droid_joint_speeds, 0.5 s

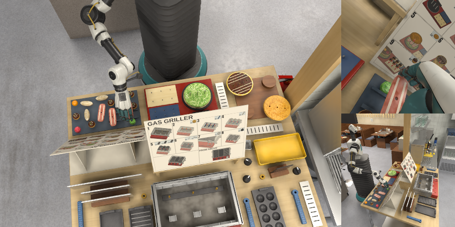R joints -15 64 90 36 -43 45, 401 -607 77, 3 -2 -100, 87 -50 4, 96, tips 15 -13 123, 21 106 124, 4 105 125, -13 101 122, -27 97 106. Torso joints 413. Base. Camera 1029 -799 1538, -30 22 -93, 63 78 -2

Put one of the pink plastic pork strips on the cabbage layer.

[0.50, -0.64, 0.32, -0.49, -0.77, -0.16, 0.08, 0.000, 0.000, 0.000, 0.000, 0.000, 0.000, 0.000, 0.000, 0.000, 0.000, 0.000, 0.000, 0.000, 0.000, 0.000, 0.000, 0.000, 0.000, 0.000]
